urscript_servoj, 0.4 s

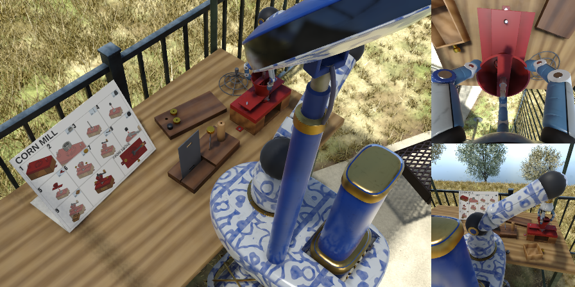R joints -89 -55 -111 95 -55 70 17, 390 -365 181, -1 -1 -100, 90 -44 0, 82, tips 0 -49 146, 42 25 146, -43 25 147. Torso joints 581. Base. Camera -272 623 1233, 43 -47 -77, -74 -67 0
servoj([-1.5552, -0.9538, -1.9437, 1.6588, -0.9546, 1.2203, 0.2997])
rq_move(107)
set_thumb([0.000, -0.049, 0.146])
set_index([0.042, 0.025, 0.146])
set_middle([-0.043, 0.025, 0.147])
set_torso([0.581])
set_base([0.000, 0.000, 0.0000])

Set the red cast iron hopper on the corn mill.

servoj([-1.5566, -0.9548, -1.9441, 1.6559, -0.9542, 1.2220, 0.2987])
rq_move(102)
set_thumb([0.000, -0.050, 0.146])
set_index([0.044, 0.026, 0.146])
set_middle([-0.044, 0.026, 0.147])
set_base([0.000, 0.000, -0.0002])
